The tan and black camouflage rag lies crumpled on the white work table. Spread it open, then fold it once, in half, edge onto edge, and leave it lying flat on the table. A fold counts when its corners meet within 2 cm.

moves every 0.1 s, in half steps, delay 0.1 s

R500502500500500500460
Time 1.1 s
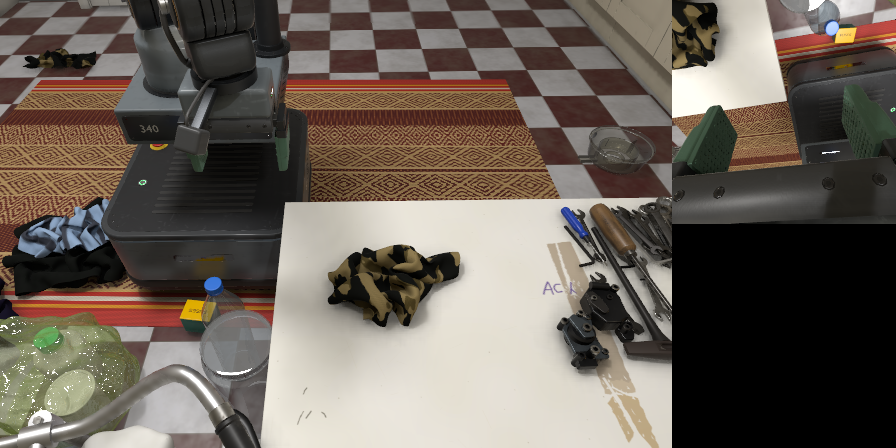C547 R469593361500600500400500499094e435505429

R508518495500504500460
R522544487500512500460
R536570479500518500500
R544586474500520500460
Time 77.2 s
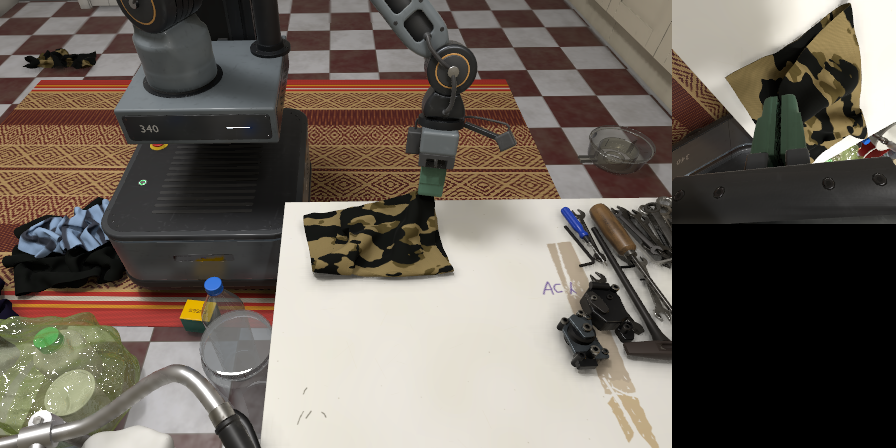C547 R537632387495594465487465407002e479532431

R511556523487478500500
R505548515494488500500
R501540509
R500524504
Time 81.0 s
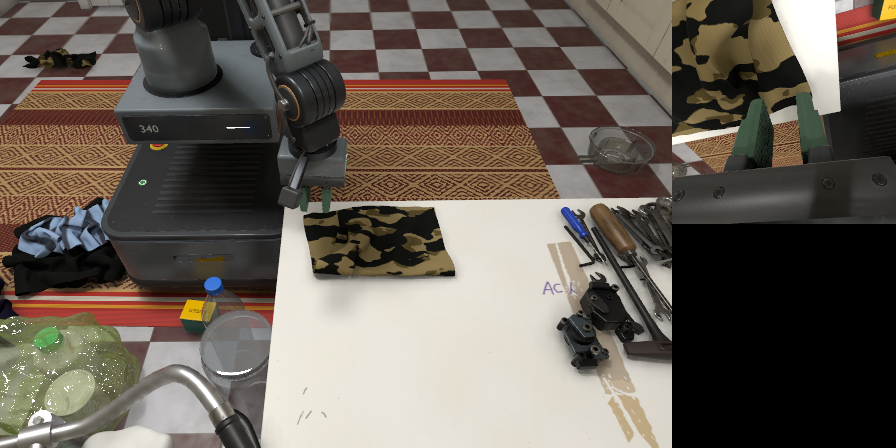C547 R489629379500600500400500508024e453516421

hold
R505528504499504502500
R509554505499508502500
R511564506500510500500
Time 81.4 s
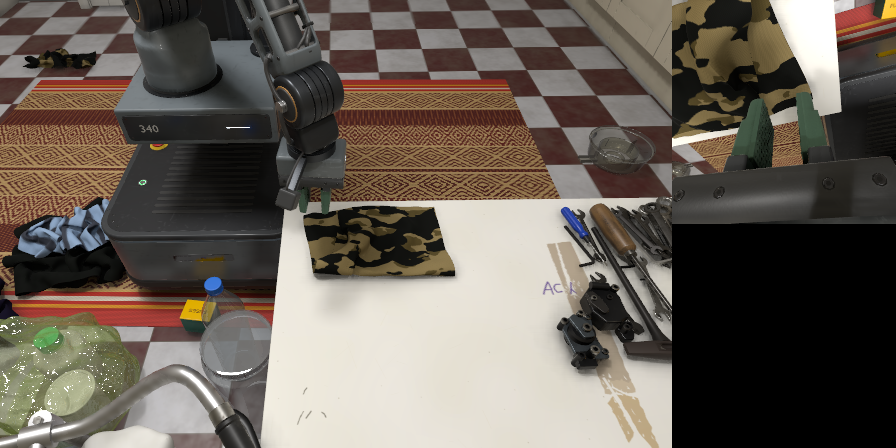C547 R489631379500600500400500510024e454517420

R509552505501508498500
R505532504
R502512501498502499500
hold
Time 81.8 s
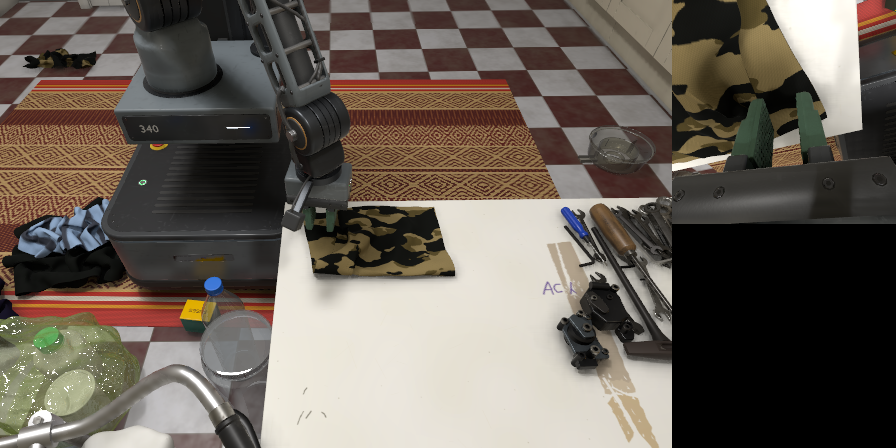C547 R491641380500600501401500515024e458523416

hold
R504510495500498500500
R508520490500496500500
R511524487500494500500
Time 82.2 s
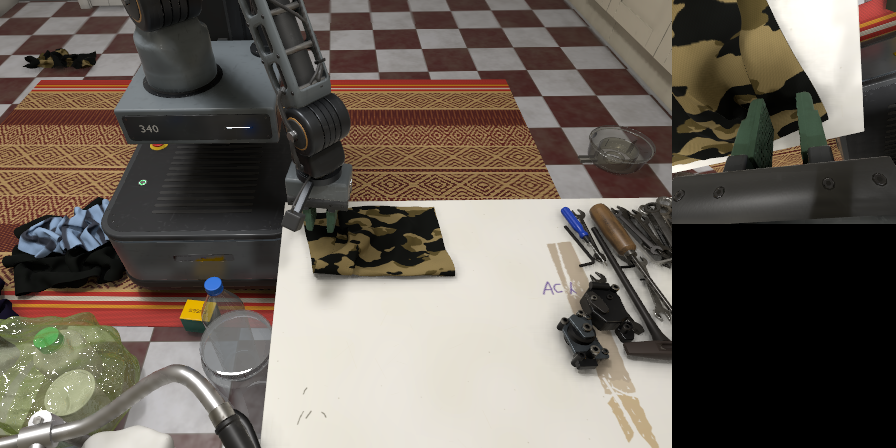C547 R491642380500600500401500515024e459523416

R513522488
R521514491500498500500
R524508494
R521510495
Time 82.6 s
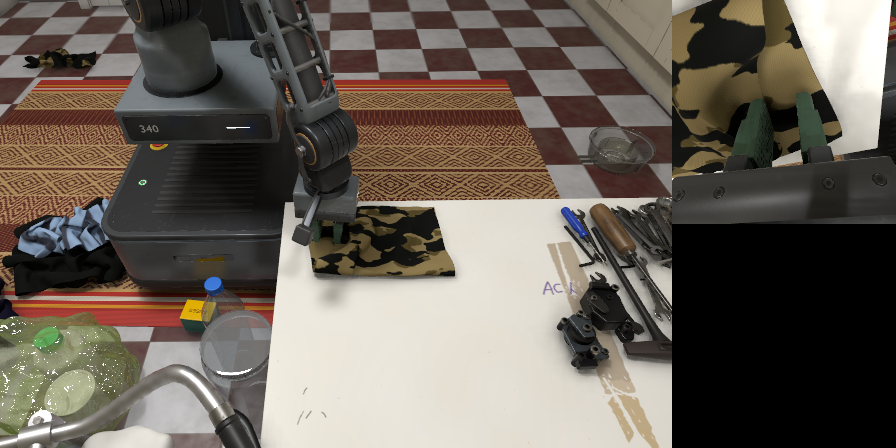C547 R494646378500600500401500512024e461527414

R514514497
R509512499
hold
R500506500
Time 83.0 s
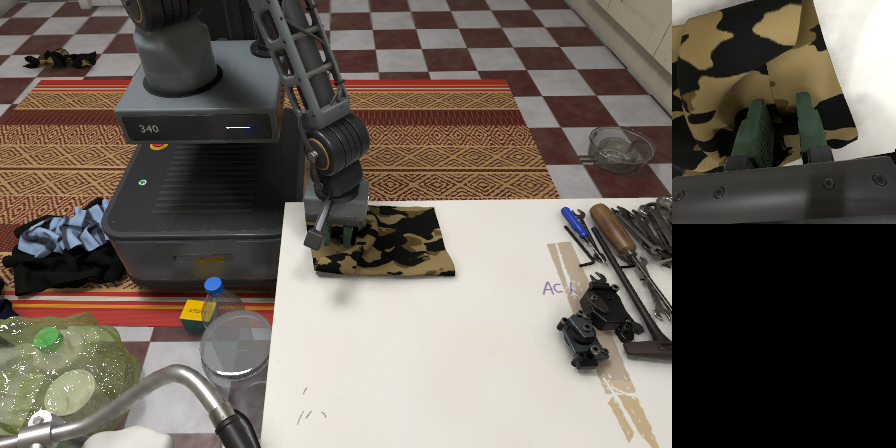C547 R498647377500600500401500512024e463530413

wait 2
R500502500
R500498500
R506498500
R513500499
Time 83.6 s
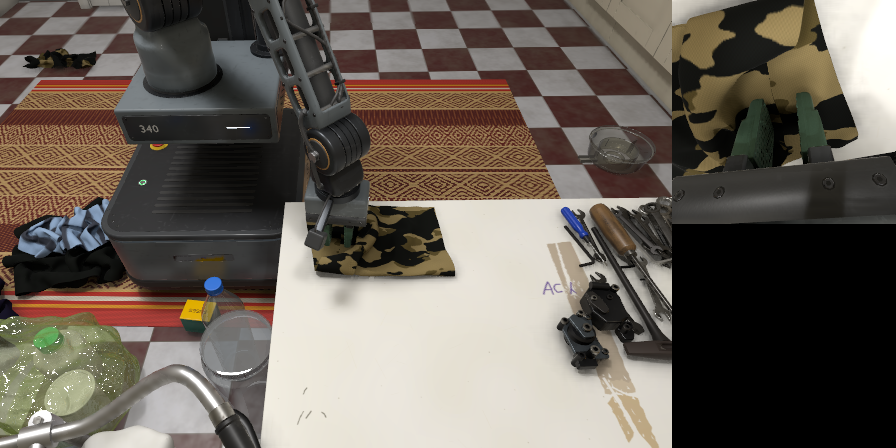C547 R498647377500600500401500512024e463530413

R516502497
R513502499
R509504499
R503508499
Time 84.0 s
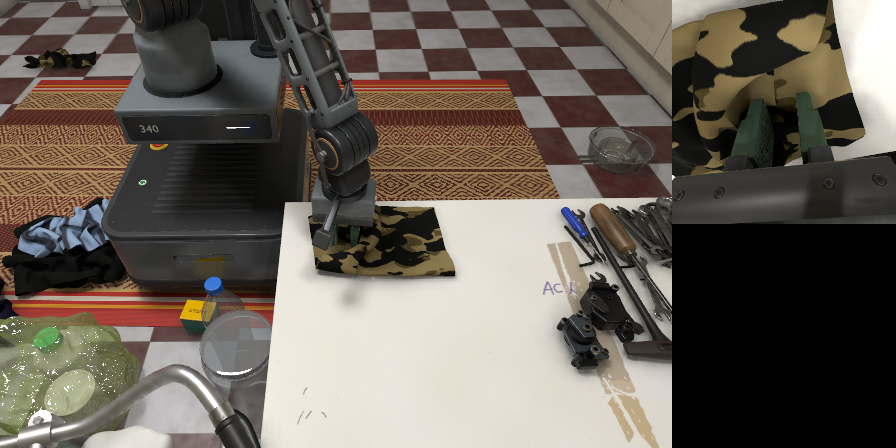C547 R501647376500600500401500512024e465531414

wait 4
R500504500500500500490
R500504500500500500490
R500504500500500500490
hold
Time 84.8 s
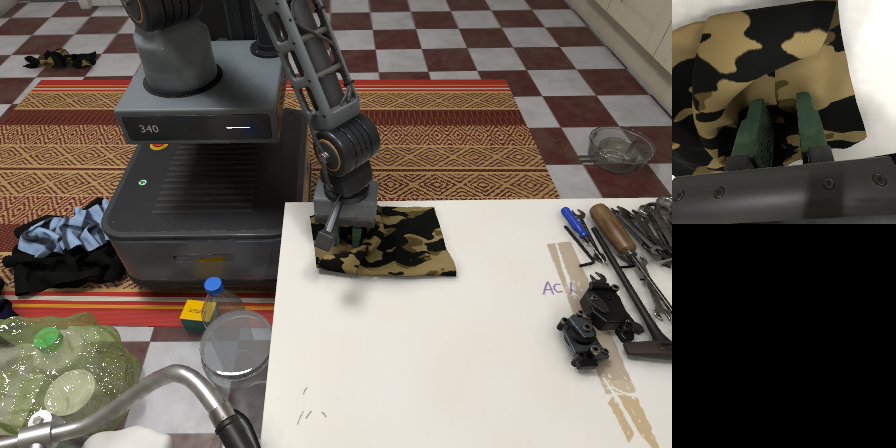C547 R501647376500600500401500512024e465531413

hold
hold
R498504499500500500490
R497504501500500500493
R497504501500500500494
